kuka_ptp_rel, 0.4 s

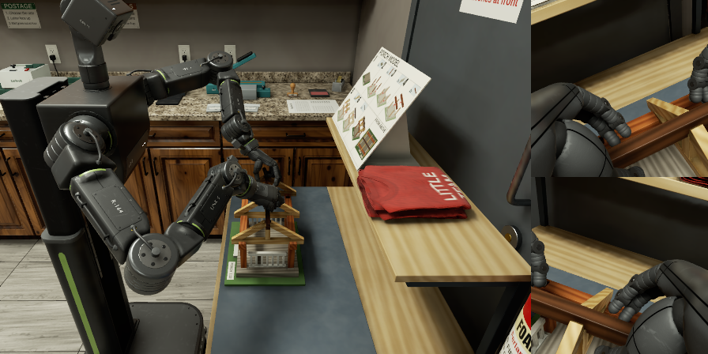R joints 49 43 -65 123 31 -65 86, 489 -41 224, 5 49 -87, 100 -3 4, 30, tips 12 18 104, 19 61 105, 5 60 105, -9 34 56, -18 33 50. L joints 102 41 -122 123 35 -47 119, 488 55 226, 1 -41 -91, -100 -1 -1, 28, tips 13 -19 104, 20 -60 105, 5 -59 105, -8 -34 56, -18 -33 50. Torso joints 748. Base. Camera 481 -918 812, 0 87 -50, 100 0 0

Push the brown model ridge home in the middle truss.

R: PTP_REL {A1 1.04, A2 9.76, A3 3.39, A4 3.82, A5 9.50, A6 6.71, A7 -6.75}
R: GRIP(30.1)
R: SET_ring({ring_x 0.0, ring_y 1.1, ring_z 0.1})
L: PTP_REL {A1 6.07, A2 2.37, A3 -2.31, A4 0.78, A5 5.99, A6 6.04, A7 -9.02}
L: GRIP(27.8)
L: SET_middle({middle_x 1.5, middle_y 0.4, middle_z 0.0})
